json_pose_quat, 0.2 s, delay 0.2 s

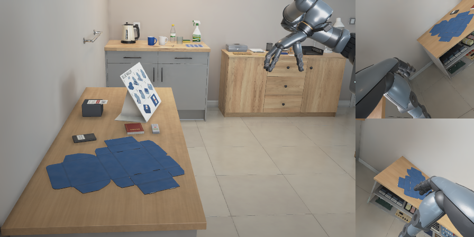R 497 81 1262, 0 0 -100, 100 0 0, 96, tips 17 -13 122, 29 106 124, 6 107 125, -18 107 121. L 355 518 1244, 0 0 -100, -100 0 0, 96, tips 17 13 122, 29 -106 123, 6 -107 125, -18 -107 121. Base. Camera 968 1355 1519, -6 -94 -34, -100 6 3
{"right": {"position": [0.497, 0.081, 1.262], "rotation": [0.000, 0.707, 0.707, 0.001], "gripper": 0.096, "thumb": [0.017, -0.013, 0.122], "index": [0.029, 0.106, 0.124], "middle": [0.006, 0.107, 0.125], "ring": [-0.018, 0.107, 0.121]}, "left": {"position": [0.355, 0.518, 1.244], "rotation": [0.001, -0.707, 0.707, -0.001], "gripper": 0.096, "thumb": [0.017, 0.013, 0.122], "index": [0.029, -0.106, 0.123], "middle": [0.006, -0.107, 0.125], "ring": [-0.018, -0.107, 0.121]}, "base": [0.000, 0.000, 0.000]}

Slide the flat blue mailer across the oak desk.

{"right": {"position": [0.499, 0.082, 1.262], "rotation": [0.000, 0.707, 0.707, 0.000]}, "left": {"position": [0.357, 0.519, 1.244], "rotation": [0.000, -0.707, 0.707, 0.000]}, "base": [0.048, 0.001, 0.017]}
